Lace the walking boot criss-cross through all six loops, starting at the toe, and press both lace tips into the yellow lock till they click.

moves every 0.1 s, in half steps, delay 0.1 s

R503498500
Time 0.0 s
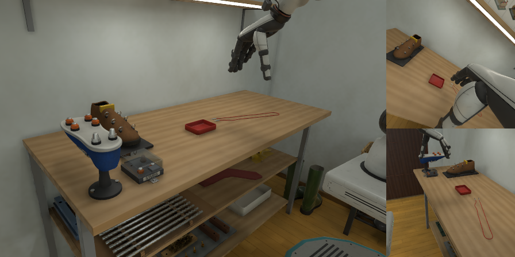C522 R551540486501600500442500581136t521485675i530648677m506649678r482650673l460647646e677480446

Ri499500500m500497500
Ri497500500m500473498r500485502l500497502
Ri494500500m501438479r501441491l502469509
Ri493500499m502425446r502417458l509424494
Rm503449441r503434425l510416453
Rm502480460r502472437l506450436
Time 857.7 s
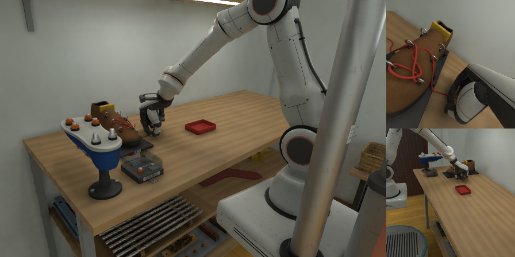C522 R462614504500600501440500580000t525558656i527575657m509562605r486557594l470555585e549488426

R503490497t500506499
R501480499t500503498i500497499r500500499
R500470500t500506496i500494496m500500496r500500496l501501497
R501470499t501507496i501494496l501501496
R501482499m500500495r500500496l501501496
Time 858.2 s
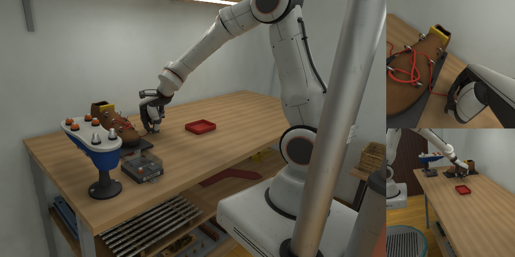C522 R462609504500600501440500580000t524558656i526574657m509562602r486557591l470556582e551487424

R501494499m500500495r500500496l501501496
Rr500501496
Rt500507496m500500496r500501496l500501497
R503498500m500500496r500501496l500501497
Rm500500496r500501496l500501497
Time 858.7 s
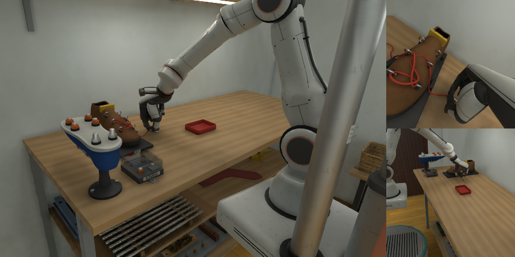C522 R462609504501600501440500580000t525558656i527574657m509562595r486558584l470558576e551487424

Rm500500496r500501496l500501497
Rm500501496l500501497
Rr499502498
Rm500501498
Rr499502499
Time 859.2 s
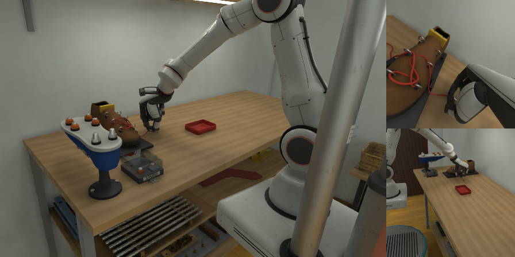C522 R462609504501600501440500580000t525558656i527574657m509563589r486560580l469559572e551487424

hold
Rr500501499
hold
hold
hold
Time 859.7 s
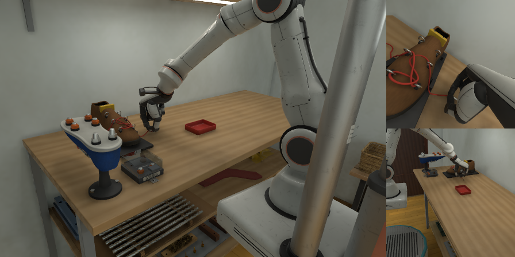C522 R462609504501600501440500580000t525558656i527574657m509564589r486561579l469559572e551487424

hold
hold
R507492499497504503500
R514486498495512507500
R523478495494520514500
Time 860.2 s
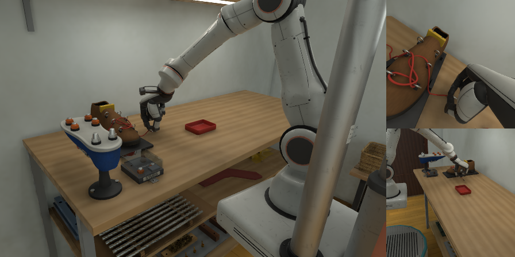C522 R463607504498600499444500583000t525558656i527574657m509564589r486561579l469559572e553486423

R530474492491526519500
R535472488491532519500
R532472482492534518500
R527476473492536515500
R524478467494538514500
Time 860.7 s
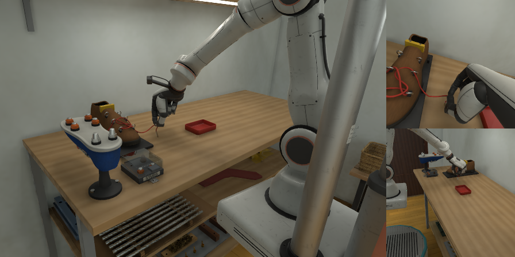C522 R469600500479598494471499596000t525558656i527574657m509564589r486561579l469559572e563482415

R523480466497538511500
R520484466498536510500
R517490465500534508500
R514494465500530506500
R512498465498528504500
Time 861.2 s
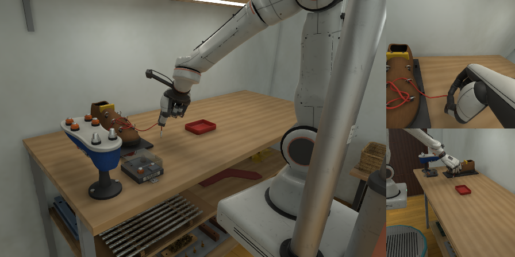C522 R474596491468595502504499600000t525558656i527574657m509564589r486561579l469559572e570480407

R510500467499526501500
R510500469500522500500
R510502469500522500500
R511504474499518499500
R512504478496514496500
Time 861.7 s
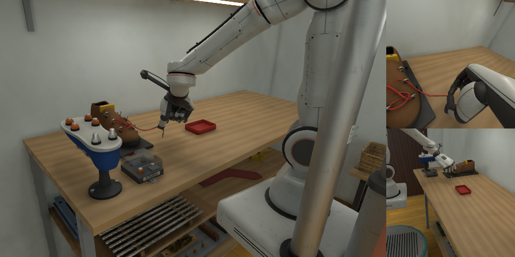C522 R477596483468594510526499597000t524558656i527574657m509564589r486561579l469559572e571480405

R512504484495510494500
R512504486496506493500
R515504489496504493500
R513504491497504494500
R513502491497504494500
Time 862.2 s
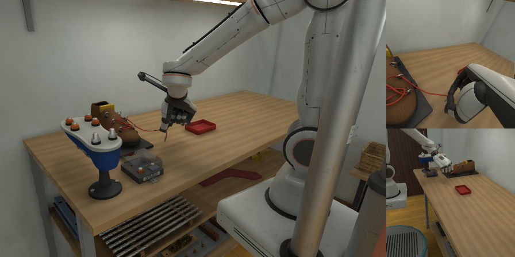C522 R480598479474596509533500594000t524558656i527574657m509564589r486561579l469559572e570480405

R513502491497504494500
R510502493497504494500
R507502496499504496500
hold
hold
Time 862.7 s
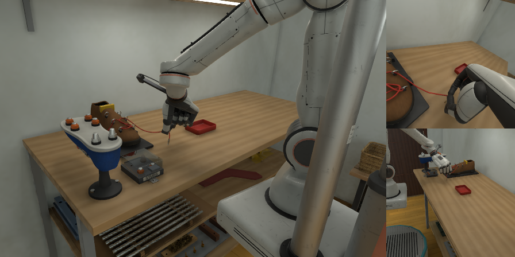C522 R483598478478597509536499593000t524558656i527574657m509564589r486561579l469559572e570480405

hold
hold
hold
R500500500
hold
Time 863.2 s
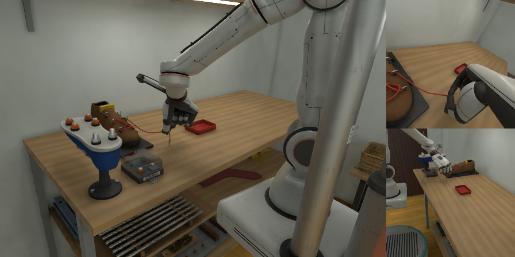C522 R482598478478597509536500593000t524558656i527574657m509564589r486561579l469559572e569480405

hold
hold
hold
R504498499499500499500
R509498498
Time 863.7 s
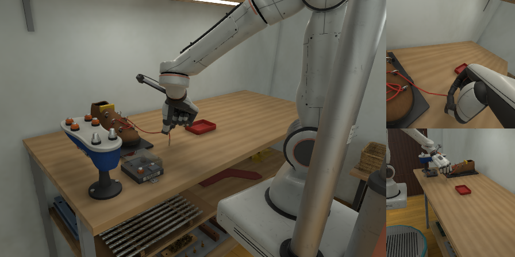C522 R483599478478597509536500593000t524558656i527574657m509564589r486561579l469559572e569480405

R514496495499502499500
R517496492499504496500
R517496492497504494500
R519496491497504494500
R520496492497504494500
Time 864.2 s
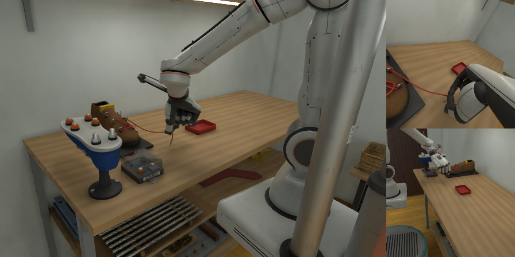C522 R487598476482598508539500592000t524558656i527574657m509564589r486561579l469559572e571480404

R517498492497504494500
R514502495496504493500
R509508498496504493500
R503516503495506491500
R497522506495508491500
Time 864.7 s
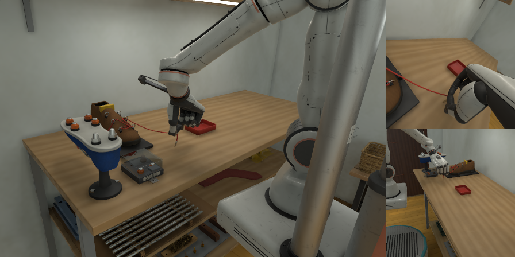C522 R490599475489599505543500590000t524558656i527574657m509564589r486561579l469559572e569480405

R494524508495508491500
R491522508496506493500
R488522511497506494500
R488524511499508496500
R487522512499508496500
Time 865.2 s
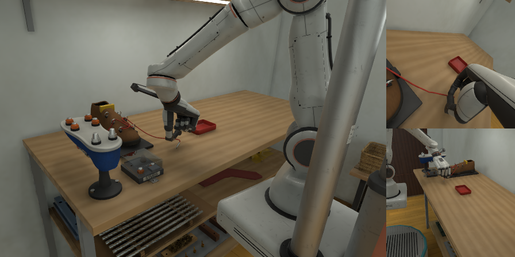C522 R487606477496600502549500587000t524558656i527574657m509564589r486561579l469559572e557483410

R485518511499506496500
R487518512496506496500
R487516512497506497500
R488514511497504497500
R488512508499502499500
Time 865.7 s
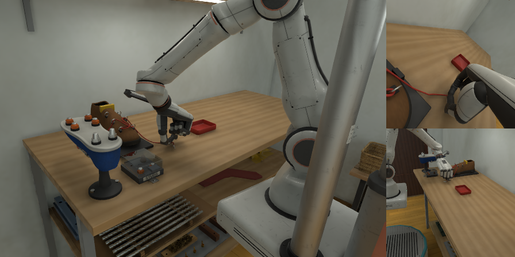C522 R483611480500600500554500584000t524558656i527574657m509564589r486561579l469559572e547487415

R491512508500502500500
R493508507500502500500
R494506505500502500500
hold
R501500501
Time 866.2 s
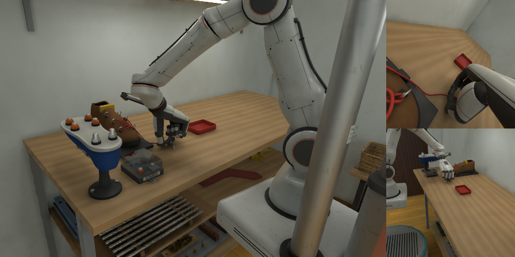C522 R481614482501600500556500583000t524558656i527574657m509564589r486561579l469559572e543488417

hold
hold
hold
hold
hold
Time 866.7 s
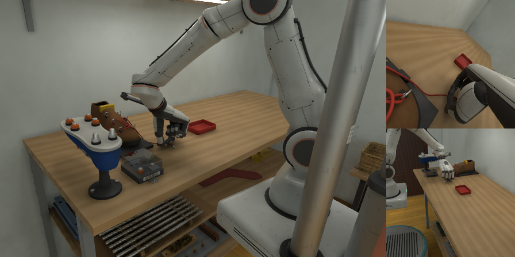C522 R481614482501600500556500583000t524558656i527574657m509564589r486561579l469559572e543488417

hold
hold
hold
hold
hold
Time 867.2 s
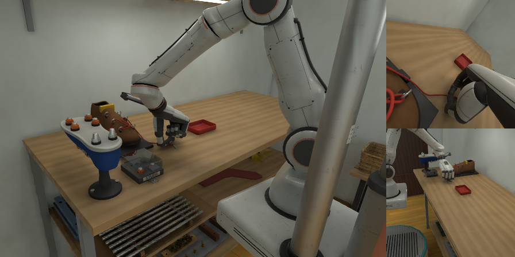C522 R481614482501600500556500583000t524558656i527574657m509564589r486561579l469559572e543488417

hold
hold
hold
hold
hold
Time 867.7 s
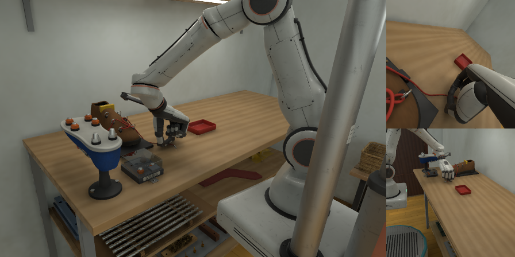C522 R481614482501600500556500583000t524558656i527574657m509564589r486561579l469559572e543488417

hold
Rt501506496i501495497m500500501r500500501
Rt500501497i500500498m500501504r500498503l501499502
Rt500494499i499507499m500496509r500497509l501497507
Rt500491499i499510500m499499510l501497511
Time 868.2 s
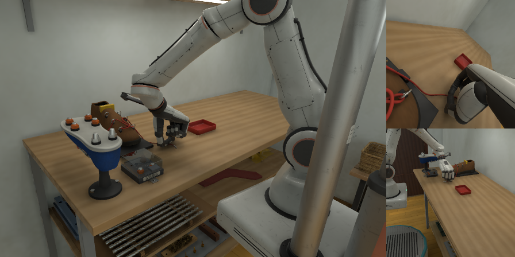C522 R481614482501600500556500583000t524557654i527576656m510563594r486559584l469558575e543488417

Ri499509501m499499506
Rm500500503r500500503l500499505
Ri499502500m500500503r500500503
Ri499501500m500500503r500500503
R501496499t500499500i499501500m500500503r500500503
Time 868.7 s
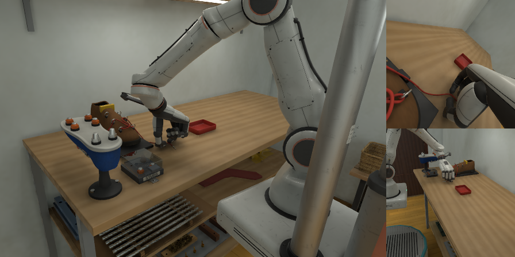C522 R481614482501600500556500583003t524549654i525586656m509562602r486558591l469555584e543488417

R501490499m500500503r500499502l501500500
R500482500t500498500i500501500
R503472500499498501500
R503466500494494500500
R504466502486488499500
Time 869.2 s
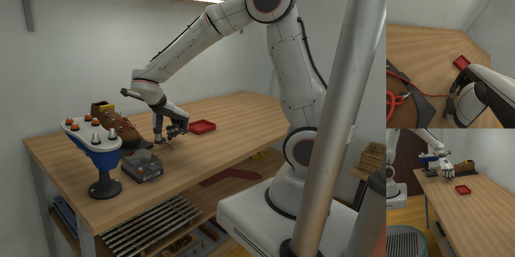C522 R481609482501600498554501584006t524547654i525587657m509561605r486557593l470555585e546487416

R504474502478480496500
R504480504471472494500
R503486503468466494500
R503488503468462494500
R501488501469460496500
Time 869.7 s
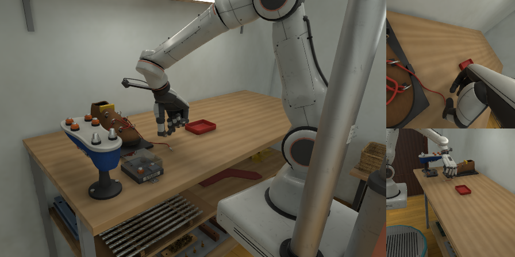C522 R482604481511596473530523593006t524547654i525587657m509561605r486557593l470555585e550486418

R501490501470460497500
R503490500472460499500
R503490500473458503500
R503488500474456504500t500499501i500501500
R503490497476456506500
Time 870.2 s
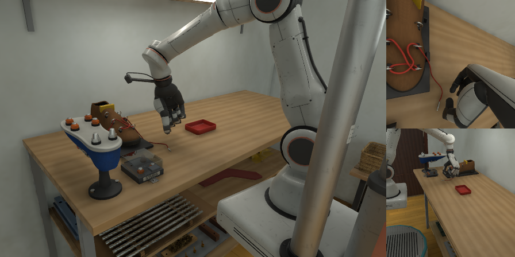C522 R483601480526586455493548588007t524546654i525588657m509561605r486557593l470555585e549487423

R503490497478456509500t500499500
R506492500480456510500
R507492502481456512500
R508496503482456513500
R510496502484456515500
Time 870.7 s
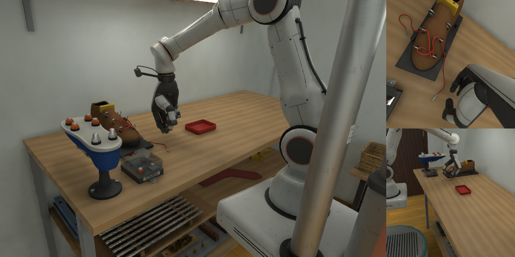C522 R484599480539579454455561565008t524545654i525588657m509562605r486557593l470555585e550488426

R511498503485456516500
R511496503486456518500
R511496503489456518500
R513496502491456519500
R514496501493456522500
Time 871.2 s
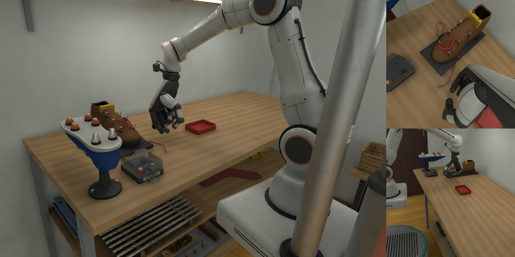C522 R487599481545581463424557531008t524545654i525588657m509562605r486557593l470555585e552489429

R513496502495458524500
R513496499496456525500
R514496501496458525500
R513498499499458525500
R510502499500458527500
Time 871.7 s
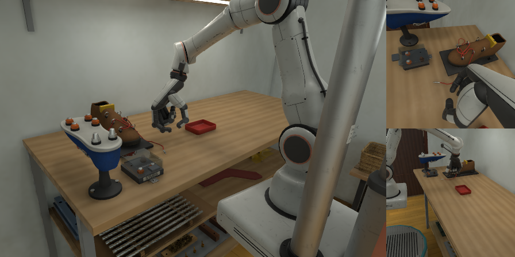C522 R489598483537590478407537493008t524545654i525588657m509562605r486557593l470555585e556487429

R507506496501460528500
R507508496504460529500
R509510495506462530500
R509508498507464531500
R509508498508466530500
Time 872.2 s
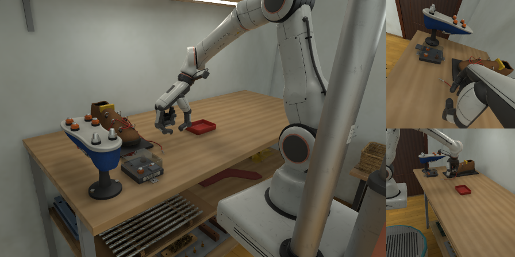C522 R490601482516598493410512459008t524545654i525588657m509562605r486557593l470555585e559486429

R509508498509472527500
R506506497506480519500
R504504499505488512500
hold
hold
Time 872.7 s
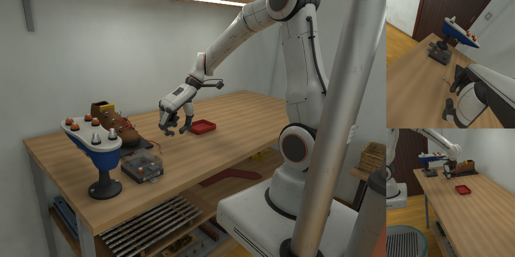C522 R490603482500600501417501445008t524545654i525588657m509562605r486557593l470555585e561486428

R501498499
hold
hold
hold
hold
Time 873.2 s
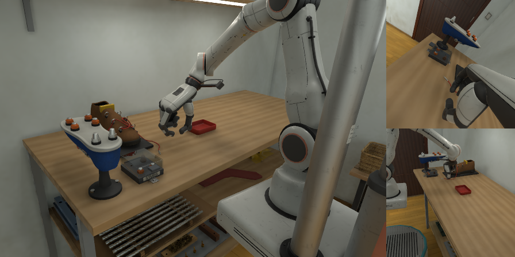C522 R490603482501600500417501445008t524545654i525588657m509562605r486557593l470555585e561486428

hold
hold
hold
hold
hold
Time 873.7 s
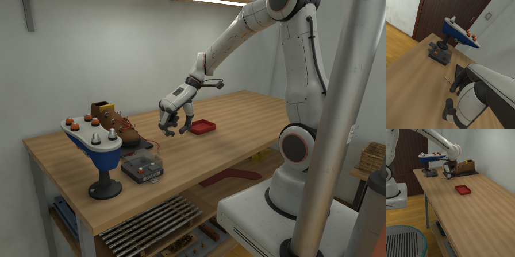C522 R490603482501600500417501445008t524545654i525588657m509562605r486557593l470555585e561486428

hold
hold
hold
hold
hold
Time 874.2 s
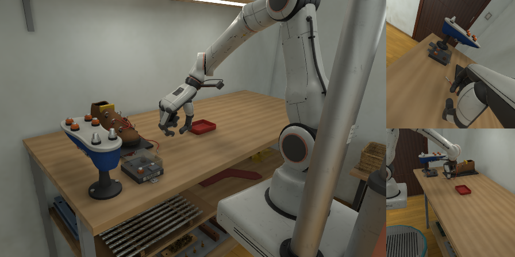C522 R490603482501600500417501445008t524545654i525588657m509562605r486557593l470555585e561486428

hold
hold
hold
hold
hold
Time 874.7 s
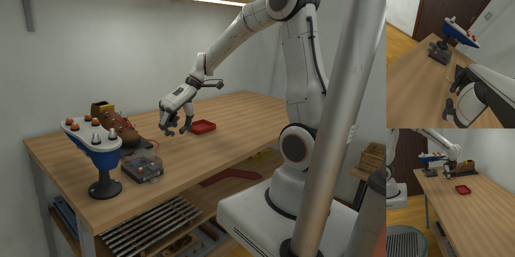C522 R490603482501600500417501445008t524545654i525588657m509562605r486557593l470555585e561486428

hold
hold
hold
hold
hold
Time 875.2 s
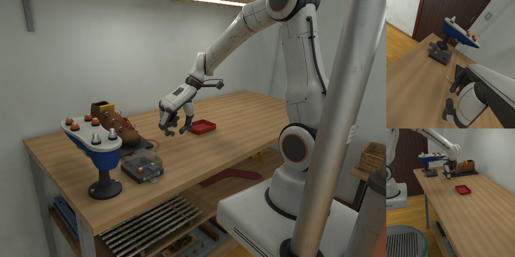C522 R490603482501600500417501445008t524545654i525588657m509562605r486557593l470555585e561486428

hold
hold
hold
hold
hold
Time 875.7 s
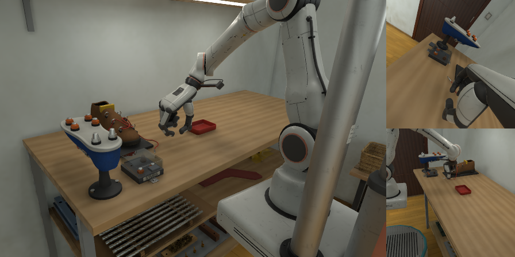C522 R490603482501600500417501445008t524545654i525588657m509562605r486557593l470555585e561486428

hold
hold
hold
hold
hold
